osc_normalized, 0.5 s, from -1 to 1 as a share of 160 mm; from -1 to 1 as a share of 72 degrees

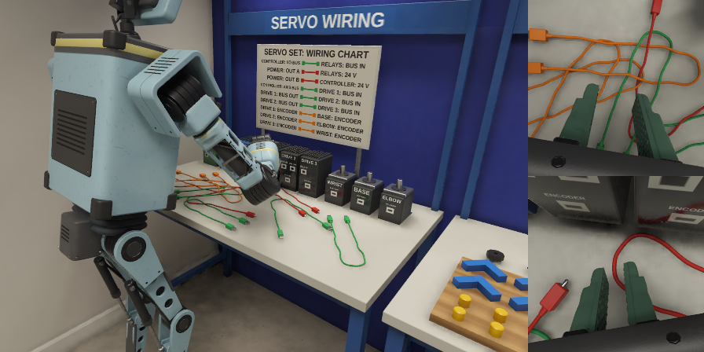R 538 -129 47, 46 18 -87, 35 -94 -1, 17. L 393 67 195, 27 -14 -95, -47 -88 0, 34. Base. Camera -543 -988 566, 73 60 -34, 64 -77 2

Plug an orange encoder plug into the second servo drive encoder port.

[-0.004, 0.021, -0.139, 0.002, -0.010, 0.224, 0.70, 0.000, 0.000, 0.000, 0.000, 0.000, 0.000, 0.39, 0.000, 0.000, 0.000]
